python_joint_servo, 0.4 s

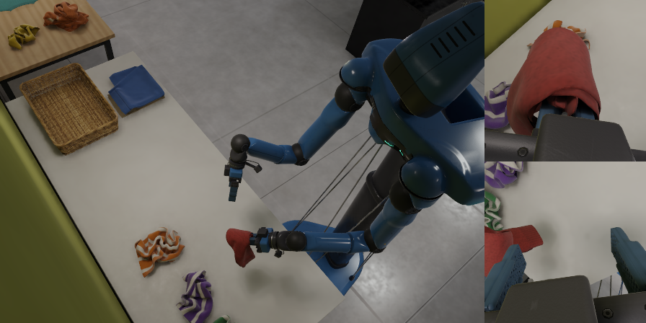R joints 2 15 111 26 -112 31, 535 -136 1094, 21 41 -89, -28 -85 -45, 94. L joints -12 -9 111 -156 40 132, 548 57 1048, 80 -44 -42, -58 -73 -35, 9. Torso joints 811. Base. Camera 845 631 2554, -22 -51 -83, -95 29 8
right.servo_j([0.027, 0.265, 1.939, 0.457, -1.947, 0.535])
right.gripper.move(0.094)
left.servo_j([-0.208, -0.162, 1.943, -2.724, 0.701, 2.299])
left.gripper.move(0.009)
torso.move(0.811)
base.move(0.000, 0.000, 0.000)

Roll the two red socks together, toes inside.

left.servo_j([-0.218, -0.155, 1.950, -2.774, 0.730, 2.281])
left.gripper.move(0.000)
